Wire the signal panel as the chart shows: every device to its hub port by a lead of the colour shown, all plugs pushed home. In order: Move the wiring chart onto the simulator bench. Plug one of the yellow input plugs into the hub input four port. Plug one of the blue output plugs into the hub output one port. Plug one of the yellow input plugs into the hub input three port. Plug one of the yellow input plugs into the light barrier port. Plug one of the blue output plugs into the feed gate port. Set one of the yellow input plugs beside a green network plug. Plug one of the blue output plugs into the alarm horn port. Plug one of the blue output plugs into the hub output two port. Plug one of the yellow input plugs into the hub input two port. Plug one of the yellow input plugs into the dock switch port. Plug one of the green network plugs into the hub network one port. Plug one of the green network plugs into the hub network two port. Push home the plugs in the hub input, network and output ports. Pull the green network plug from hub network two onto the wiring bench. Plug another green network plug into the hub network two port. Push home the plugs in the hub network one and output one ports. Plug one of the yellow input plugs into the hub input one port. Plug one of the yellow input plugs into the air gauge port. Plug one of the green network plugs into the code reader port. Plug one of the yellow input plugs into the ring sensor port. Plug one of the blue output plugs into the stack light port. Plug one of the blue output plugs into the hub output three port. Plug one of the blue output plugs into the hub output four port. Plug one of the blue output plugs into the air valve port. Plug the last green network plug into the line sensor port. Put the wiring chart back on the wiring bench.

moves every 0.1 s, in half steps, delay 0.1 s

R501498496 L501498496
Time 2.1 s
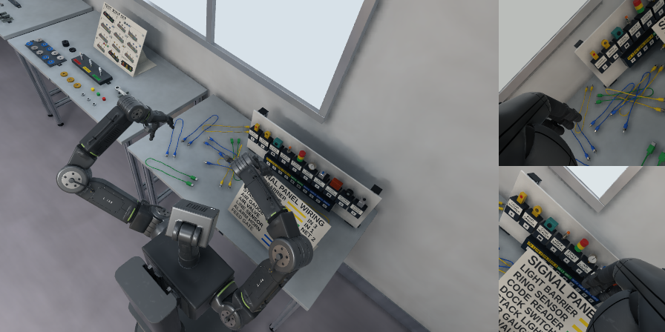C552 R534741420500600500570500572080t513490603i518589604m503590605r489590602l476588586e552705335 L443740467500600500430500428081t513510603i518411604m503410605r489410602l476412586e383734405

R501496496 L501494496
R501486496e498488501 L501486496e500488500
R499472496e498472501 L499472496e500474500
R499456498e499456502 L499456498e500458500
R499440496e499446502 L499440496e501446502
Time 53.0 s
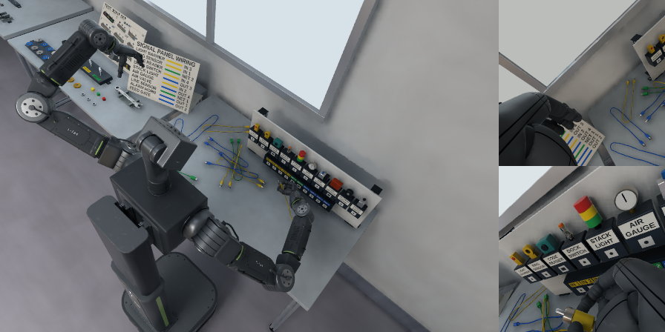C552 R569793452420526555560520578003t515525591i515545593m505538553r491536547l482535543e558779342 L412700506500600500433500425081t513510603i518411604m503410605r489410602l476412586e354694441

R496390493517500517500
R499390496516500515500
R499388498515500514500
R499384498513500512500
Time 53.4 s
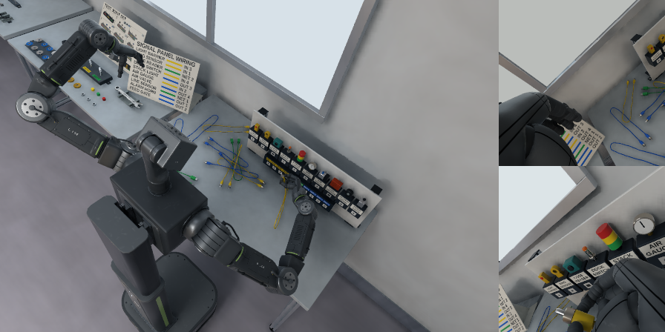C552 R568777450419513556558518579003t515525591i515545593m505538553r491536547l482535543e559776339 L412700506500600500433500425081t513510603i518411604m503410605r489410602l476412586e355694441

R499376498
R500368497507500505500
R497360497e535440506
R497356497
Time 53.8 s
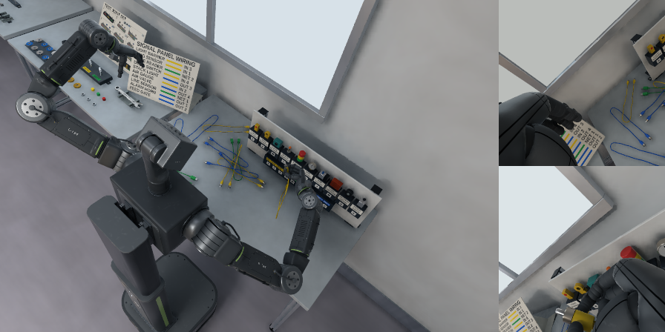C552 R569758450418506557557517580003t515525591i515545593m505538553r491536547l482535543e563771340 L412700506500600500433500425081t513510603i518411604m503410605r489410602l476412586e354694441

R497356497
R499356496
R497356497
R500356497
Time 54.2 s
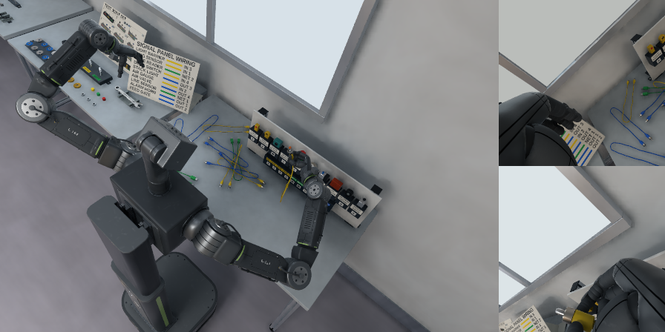C552 R568737450418506557557517581003t515525591i515545593m505538553r491536547l482535543e568762342 L412700506500600500434500425081t513510603i518411604m503410605r489410602l476412586e355694441

R499366498
R497376497
R497390497
R497398497
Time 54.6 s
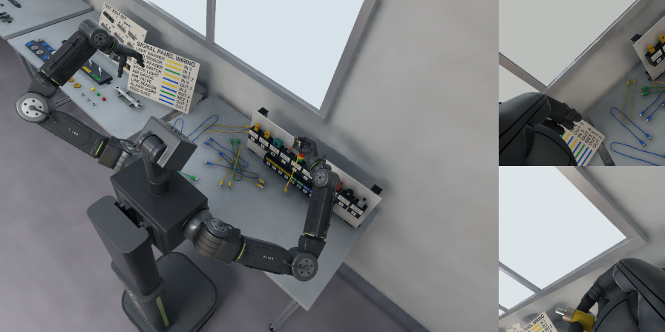C552 R569716451418506557557517581003t515525591i515545593m505538553r491536547l482535543e572753347 L412700506500600500434500425081t513510603i518411604m503410605r489410602l476412586e354694441

R499404496
R499406496e511446530
R497406497
R499406498
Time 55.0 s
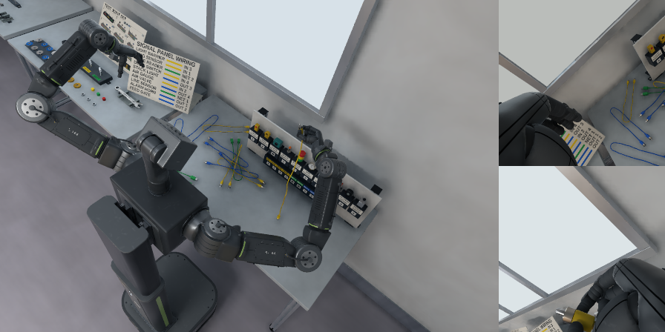C552 R569701450418505557557517581003t515525591i515545593m505538553r491536547l482535543e574746352 L412700506500600500434500425081t513510603i518411604m503410605r489410602l476412586e354694441

R497406497
R499408498
R497408497
R497408497
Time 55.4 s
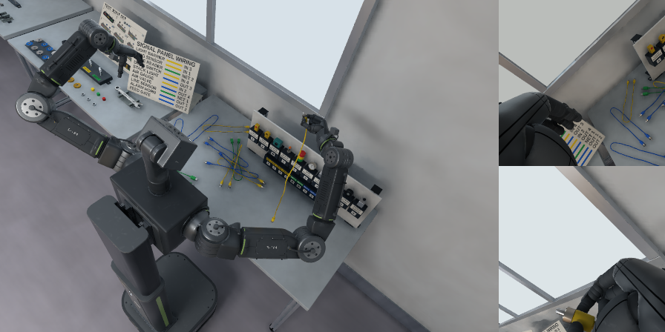C552 R569687450418506557557517581003t515525591i515545593m505538553r491536547l482535543e575737358 L412700506500600500434500425081t513510603i518411604m503410605r489410602l476412586e354694441

R497406497
R497410497
R497420497
R497436497
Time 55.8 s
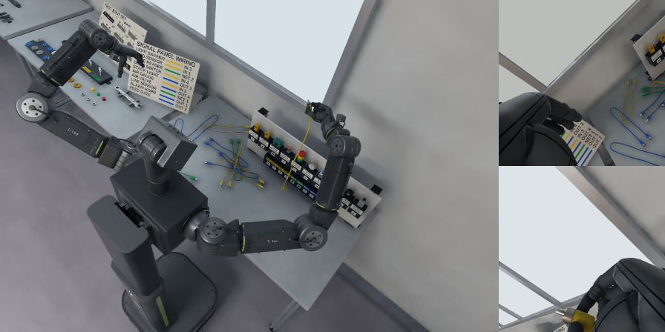C552 R569673450418506557557517581003t515525591i515545593m505538553r491536547l482535543e574728364 L412700506500600500434500425081t513510603i518411604m503410605r489410602l476412586e354694441

R497458497
hold
hold
hold
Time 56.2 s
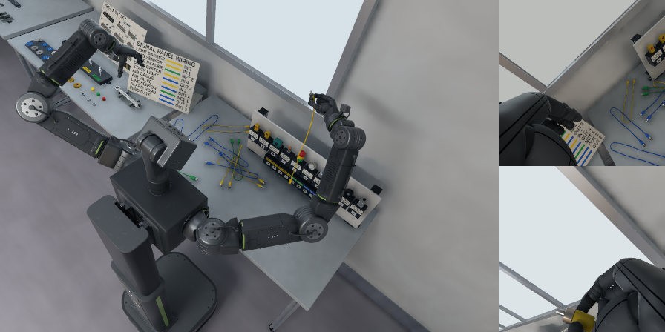C552 R568665450418506557557517581003t515525591i515545593m505538553r491536547l482535543e574722367 L412700506500600500434500425081t513510603i518411604m503410605r489410602l476412586e354694441

hold
hold
hold
hold
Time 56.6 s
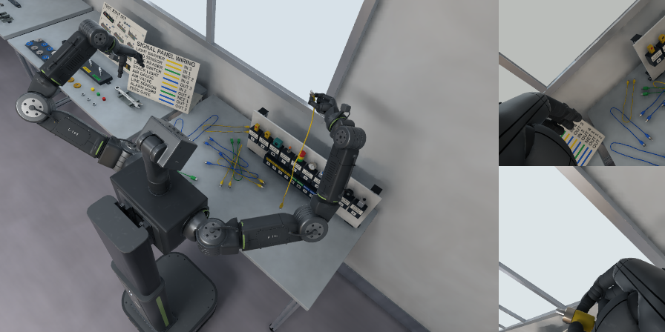C552 R568665450418505557557516581003t515525591i515545593m505538553r491536547l482535543e573722367 L412700506500600500434500425081t513510603i518411604m503410605r489410602l476412586e354694441

hold
R497498497
hold
hold
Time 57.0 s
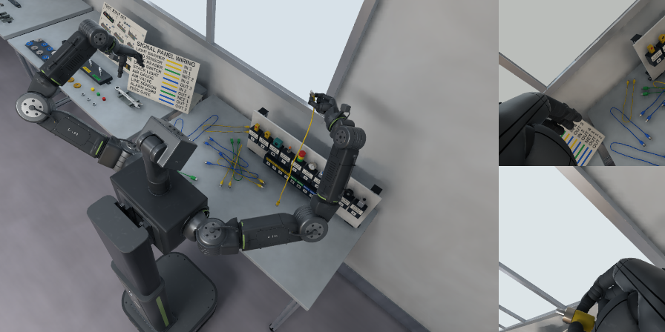C552 R568665450418505557557516581003t515525591i515545593m505538553r491536547l482535543e573722367 L412700506500600500433500425081t513510603i518411604m503410605r489410602l476412586e354694441

hold
hold
hold
hold
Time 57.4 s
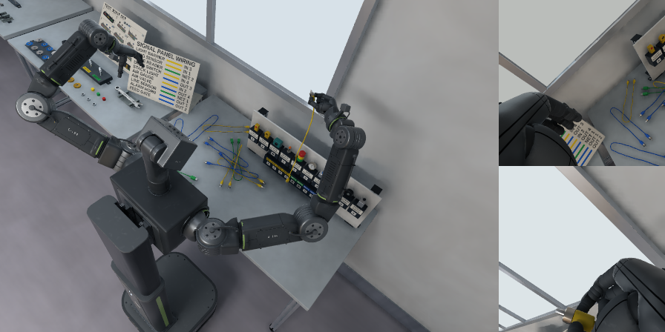C552 R568665450418505557557516581003t515525591i515545593m505538553r491536547l482535543e573722367 L412700506500600500433500425081t513510603i518411604m503410605r489410602l476412586e354694441

hold
hold
hold
hold
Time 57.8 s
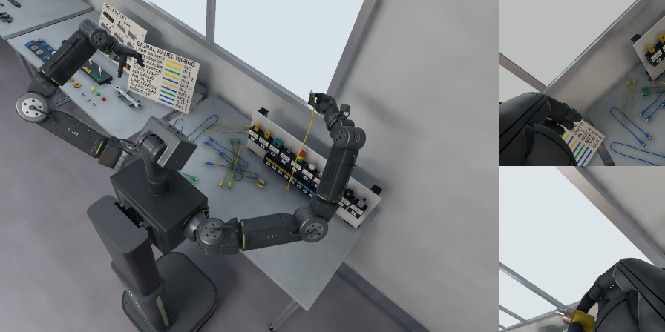C552 R568665450418505557557516581003t515525591i515545593m505538553r491536547l482535543e573722367 L412700506500600500433500425081t513510603i518411604m503410605r489410602l476412586e354694441

hold
hold
hold
hold
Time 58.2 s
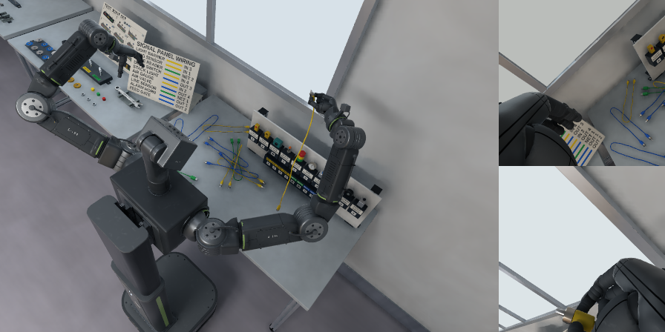C552 R568665450418505557557516581003t515525591i515545593m505538553r491536547l482535543e573722367 L412700506500600500433500425081t513510603i518411604m503410605r489410602l476412586e354694441

hold
hold
hold
hold
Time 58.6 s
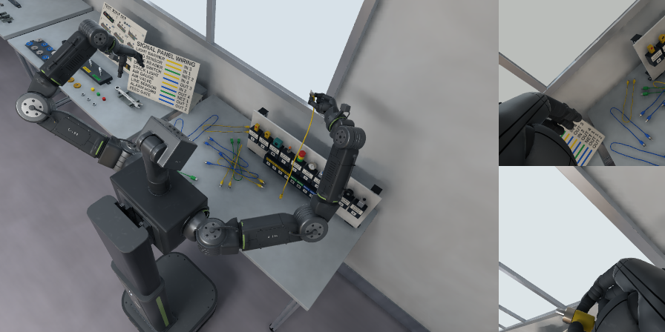C552 R568665450418505557557516581003t515525591i515545593m505538553r491536547l482535543e573722367 L412700506500600500433500425081t513510603i518411604m503410605r489410602l476412586e354694441

hold
hold
hold
hold
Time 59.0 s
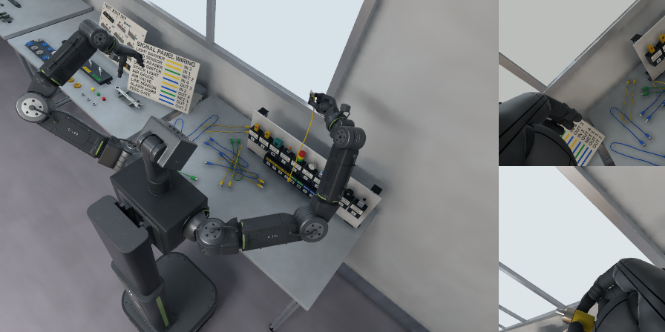C552 R568665450418505557557516581003t515525591i515545593m505538553r491536547l482535543e573722367 L412700506500600500433500425081t513510603i518411604m503410605r489410602l476412586e354694441

Rt501513493i503486491
hold
hold
hold
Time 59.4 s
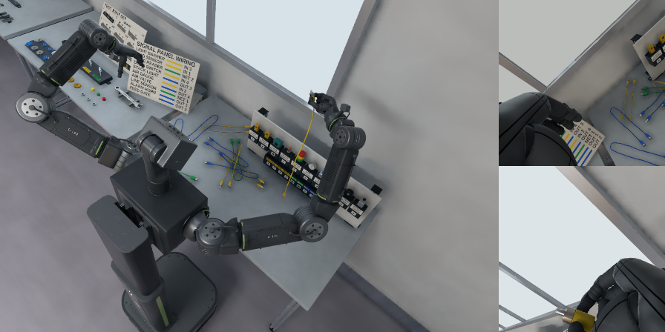C552 R568665450418505557557516581003t515525591i516546593m505538553r491536547l482535543e573722367 L412700506500600500433500425081t513510603i518411604m503410605r489410602l476412586e354694441

R487512488497500497500
R477524480495500497500
R469534471492500494500
R465538467492500494500
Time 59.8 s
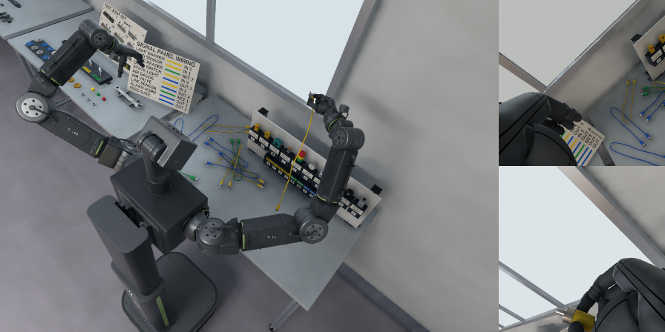C552 R567666450418507557557517580003t515526591i516546593m505538553r491536547l482535543e574723366 L412700506500600500433500425081t513510603i518411604m503410605r489410602l476412586e354694441

R462538466492498491500
R462540466492498491500
R461540468492498491500e503514455
R461540468491500492500
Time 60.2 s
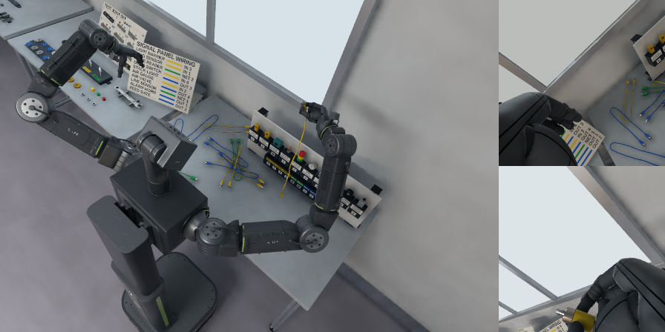C552 R562673445418512557558518580003t515526591i516546593m505538553r491536547l482535543e575727360 L412700506500600500433500425081t513510603i518411604m503410605r489410602l476412586e354694441

R462540466491500492500
R462540466491500492500
R464540468492498491500
R465542469492498491500
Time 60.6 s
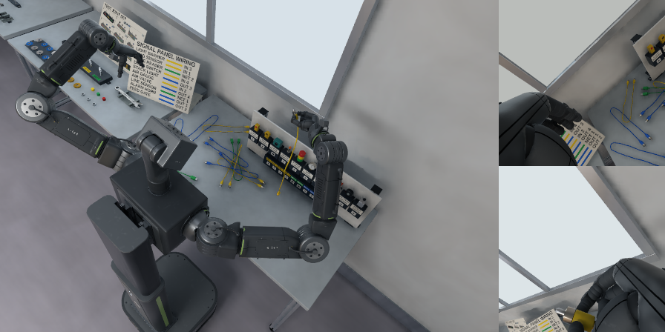C552 R556679441419518556559519578003t515526591i516546593m505538553r491536547l482535543e575729353 L412700506500600500434500425081t513510603i518411604m503410605r489410602l476412586e354694441

R468546472491500492500
R469552474491502492500
R475568477486506493500
R479584482483512496500
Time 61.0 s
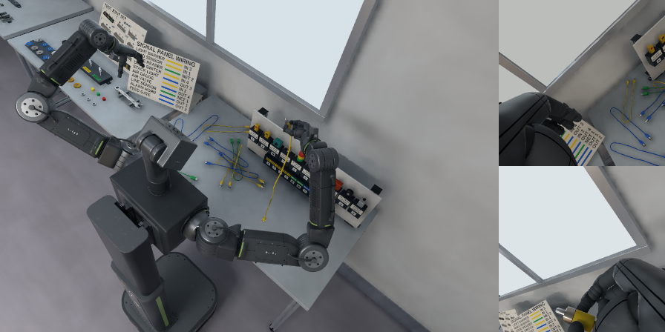C552 R551686437420523556560520578003t515526591i516546593m505538553r491536547l482535543e574731346 L412700506500600500433500425081t513510603i518411604m503410605r489410602l476412586e354694441

R491598492480518499500
R501604504477520501500
R515606524476522503500
R527604540477524504500
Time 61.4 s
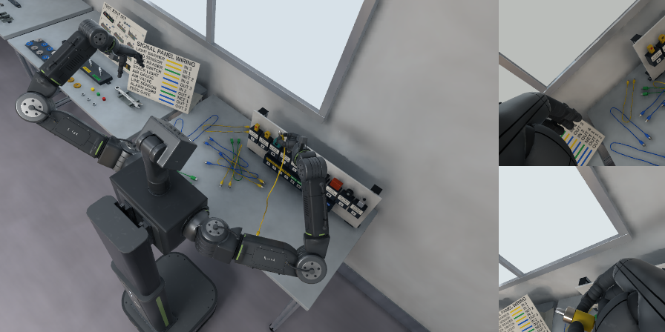C552 R549700435425529559566526571003t515526591i516546593m505538553r491536547l482535543e573734338 L412700506500600500433500425081t513510603i518411604m503410605r489410602l476412586e354694441

R538600555477526504500
R544598562477526507500
R547594565477528507500
R548594567477528507500
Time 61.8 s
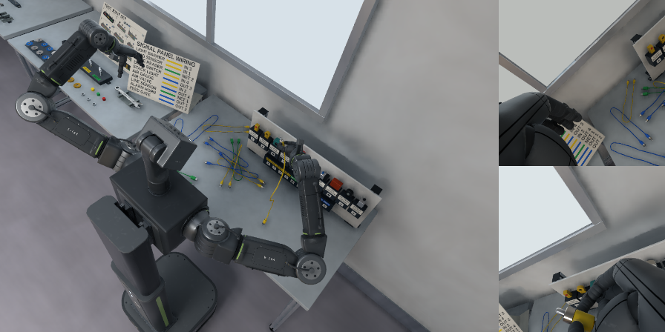C552 R555716443432535564573536558003t515526591i516546593m505538553r491536547l482535543e573737339 L412700506500600500434500425081t513510603i518411604m503410605r489410602l476412586e354694441

R549594568477530510500
R548596567478530511500
R543602564478532514500e502524551
R536612556478532514500e501522544
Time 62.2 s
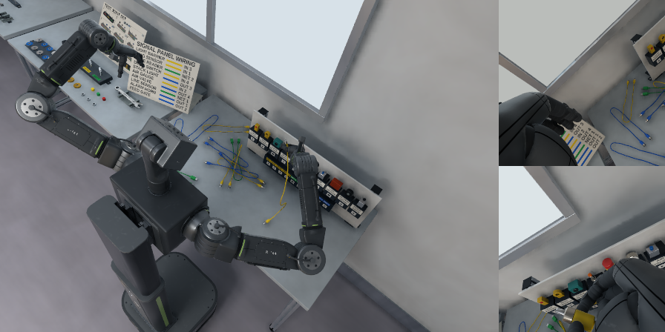C552 R563730453439539569578546542003t515526590i516546593m505538553r491536547l482535543e574740347 L412700506500600500434500425081t513510603i518411604m503410605r489410602l476412586e354694441

R524626545479534516500
R512640532478536517500
R500648521477538520500
R493652514479538521500
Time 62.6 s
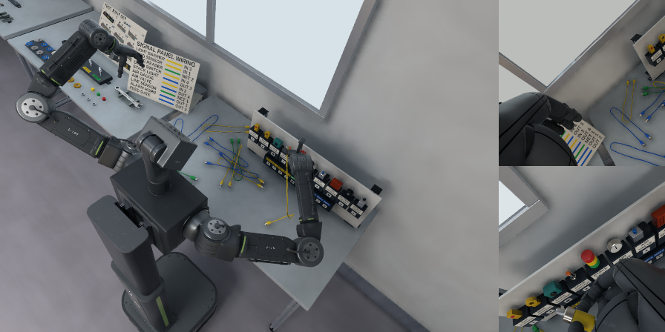C552 R567749462448543574579557523003t515526590i516546593m505538553r491536547l482535543e574745353 L412700506500600500433500425081t513510603i518411604m503410605r489410602l476412586e354694441

R488654511481538524500
R487656509483538523500
R487656509484540525500
R491656511486540526500e479560524
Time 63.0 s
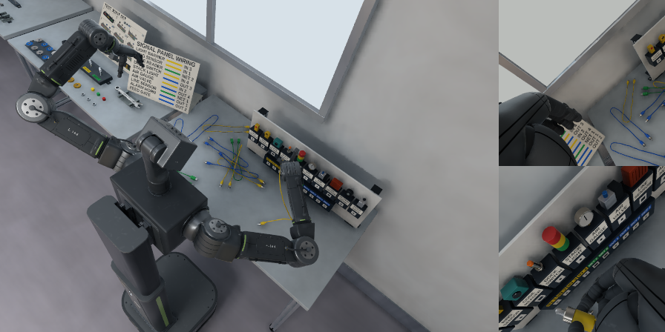C552 R567772464457545579574567502003t515526590i516546593m505538553r491536547l482535543e572753356 L412700506500600500433500425081t513510603i518411604m503410605r489410602l476412586e355694441

R496654514487542528500e477558528
R503654516488542529500
R510654520490542531500
R514652525492542531500
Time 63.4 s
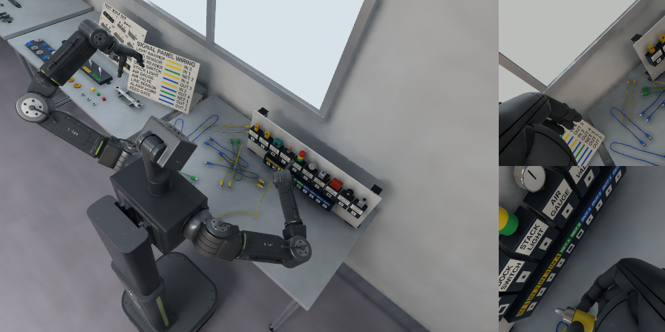C552 R567796467468545583562577482003t515526590i516546593m505538553r491536547l482535543e569762360 L412700506500600500434500425081t513510603i518411604m503410605r489410602l476412586e354694441

R518650527494544529500
R521644530495542528500e457560554
R528620534497534521500e461544558
R533590538499524514500
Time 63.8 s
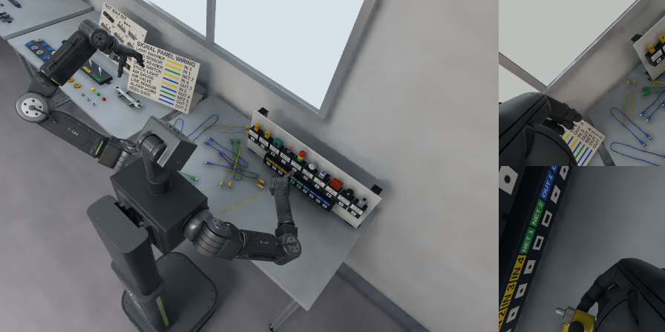C552 R569819471480544587543584467003t515526590i516546593m505538553r491536547l482535543e563773366 L412700506500600500434500425081t513510603i518411604m503410605r489410602l476412586e354694441

R537560542
R541540544500506503500
R538524541
R532516533
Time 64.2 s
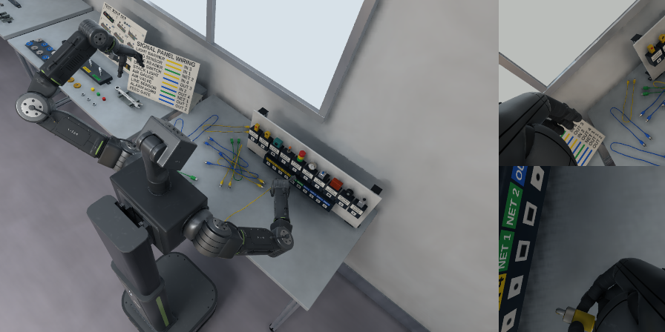C552 R575831478485544589534586463003t515526590i516546593m505538553r491536547l482535543e558776376 L412700506500600500434500425081t513510603i518411604m503410605r489410602l476412586e354694441

hold
R511502509
hold
hold
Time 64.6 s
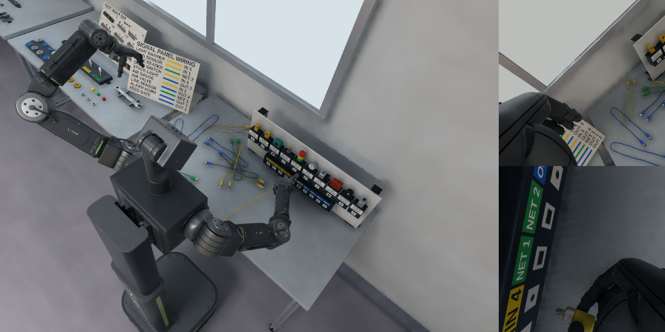C552 R579834482486544589534586463003t515526590i516546593m505538553r491536547l482535543e556776382 L412700506500600500433500425081t513510603i518411604m503410605r489410602l476412586e354694441

R502498499
hold
hold
hold
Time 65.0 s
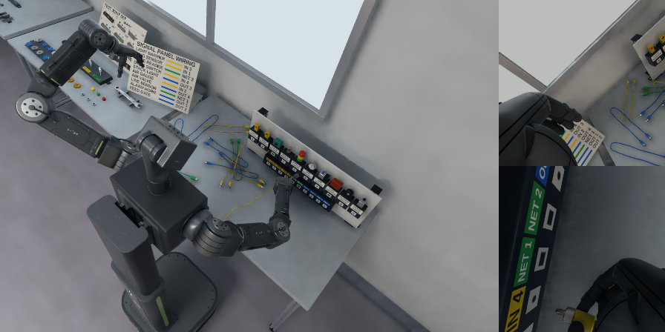C552 R579834482486544589534586463003t515526590i516546593m505538553r491536547l482535543e556776382 L412700506500600500434500425081t513510603i518411604m503410605r489410602l476412586e354694441

hold
hold
hold
hold
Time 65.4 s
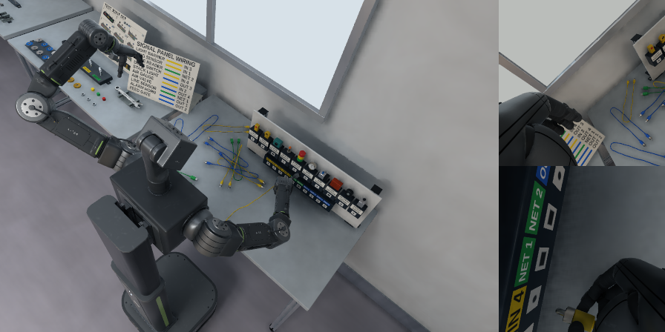C552 R579834482486544589534586463003t515526590i516546593m505538553r491536547l482535543e556776382 L412700506500600500433500425081t513510603i518411604m503410605r489410602l476412586e354694441

hold
hold
hold
R515500508503498497500
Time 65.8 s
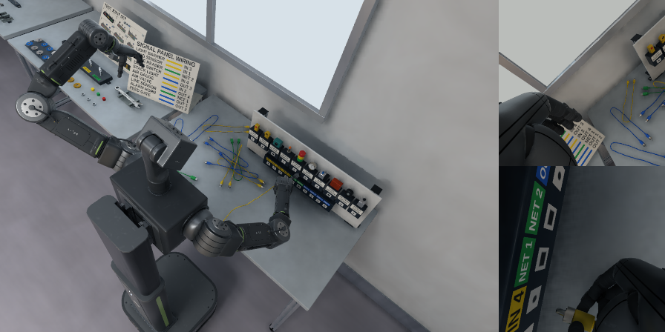C552 R579834482486544589534586463003t515526590i516546593m505538553r491536547l482535543e556776382 L412700506500600500433500425081t513510603i518411604m503410605r489410602l476412586e354694441

R527500516506498498500
R527500516506498498500
hold
hold
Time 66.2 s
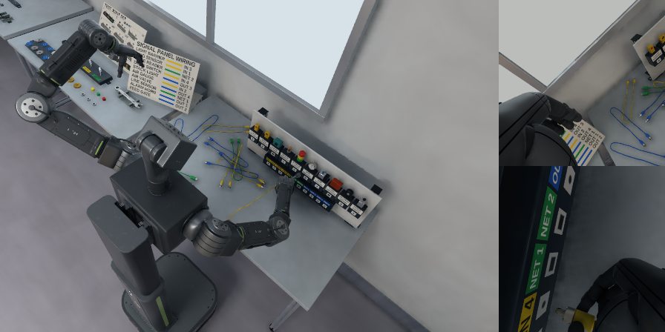C552 R582834484485542589535587465003t515526590i516546593m505538553r491536547l482535543e555776385 L412700506500600500434500425081t513510603i518411604m503410605r489410602l476412586e354694441

R502498499502500499500
hold
R500498497
hold
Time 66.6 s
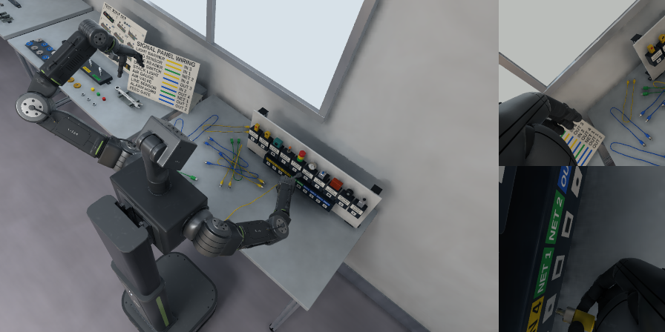C552 R583834485485542590536587466003t515526590i516546593m505538553r491536547l482535543e555776385 L412700506500600500433500425081t513510603i518411604m503410605r489410602l476412586e354694441

hold
R502498499
hold
R502498499
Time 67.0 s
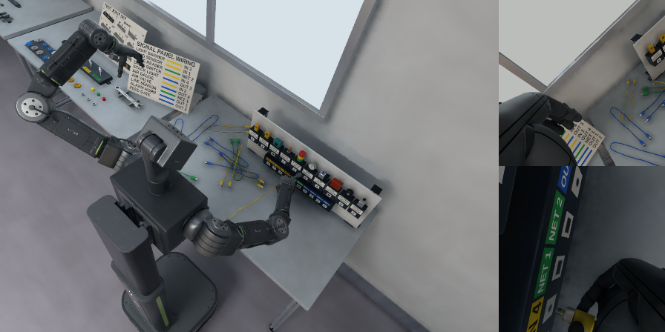C552 R583834485485542590536587466003t515526590i516546593m505538553r491536547l482535543e555776385 L412700506500600500434500425081t513510603i518411604m503410605r489410602l476412586e354694441

hold
hold
hold
hold
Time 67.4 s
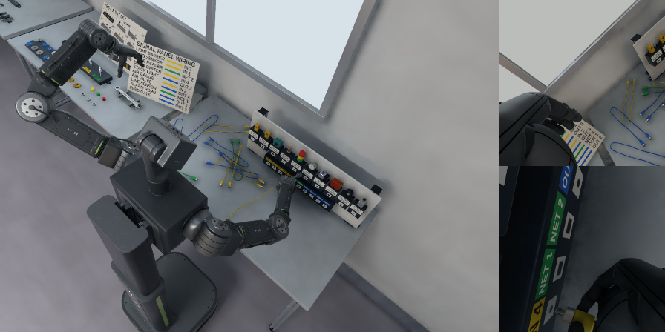C552 R583834485485542590536587466003t515526590i516546593m505538553r491536547l482535543e555776386 L412700506500600500433500425081t513510603i518411604m503410605r489410602l476412586e354694441

hold
hold
hold
hold
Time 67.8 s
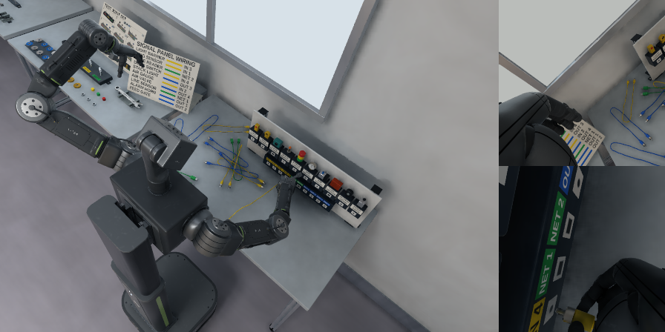C552 R583834485485542590536587466003t515526590i516546593m505538553r491536547l482535543e555776386 L412700506500600500433500425081t513510603i518411604m503410605r489410602l476412586e354694441

hold
hold
hold
Rt501512495i503486490
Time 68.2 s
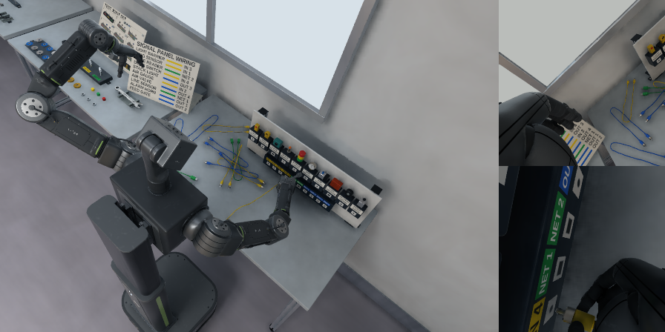C552 R583834485485542590536587466003t515526590i516546593m505538553r491536547l482535543e555776386 L412700506500600500433500425081t513510603i518411604m503410605r489410602l476412586e354694441

R502498499499498498500
R504498502
R505498506
R507498508
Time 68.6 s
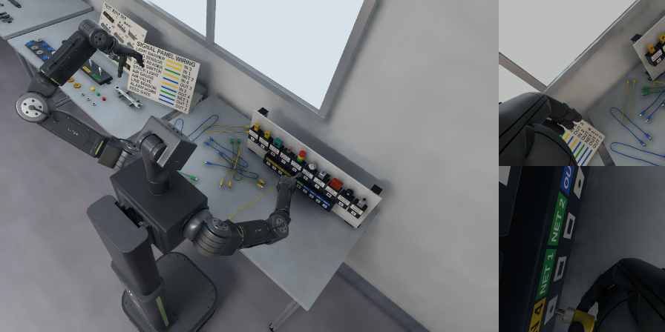C552 R583834485485542589536587465003t515526591i516546593m505538553r491536547l482535543e555775386 L412700506500600500433500425081t513510603i518411604m503410605r489410602l476412586e354694441

R507498508
hold
R504498502t502511495i503487491
hold
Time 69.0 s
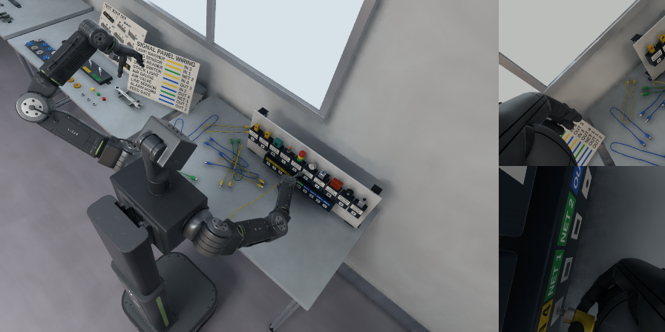C552 R584834486485542589537586465003t515526591i516546593m505538553r491536547l482535543e554775388 L412700506500600500433500425081t513510603i518411604m503410605r489410602l476412586e354694441

hold
hold
hold
hold
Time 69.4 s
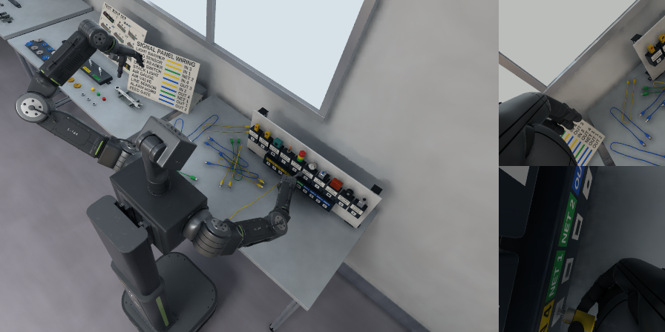C552 R584834486485542589537586465003t515526591i515546593m505538553r491536547l482535543e554775389 L412700506500600500434500425081t513510603i518411604m503410605r489410602l476412586e354694441

hold
hold
hold
hold
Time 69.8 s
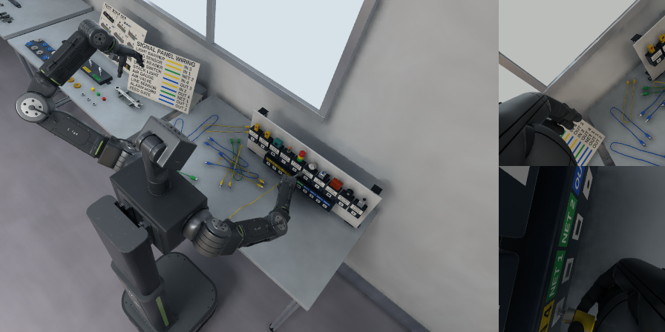C552 R584834486485542589537586465003t515526591i515546593m505538553r491536547l482535543e554775389 L412700506500600500433500425081t513510603i518411604m503410605r489410602l476412586e354694441

hold
hold
hold
hold
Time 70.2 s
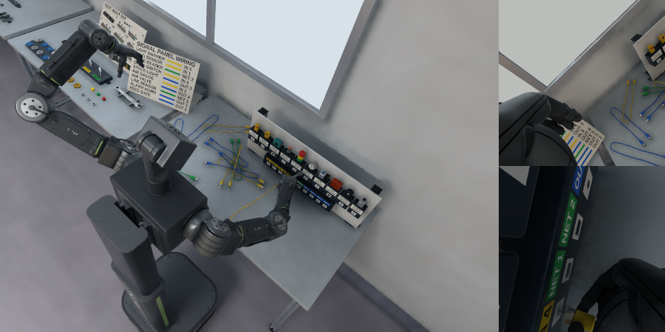C552 R584834486485542589537586465003t515526591i515546593m505538553r491536547l482535543e554775389 L412700506500600500433500425081t513510603i518411604m503410605r489410602l476412586e354694441

R502494499498500501500t501513494i503485490
R502490499497498505500t502515493i504483488
R503488500t502516492i504483487
R505490503
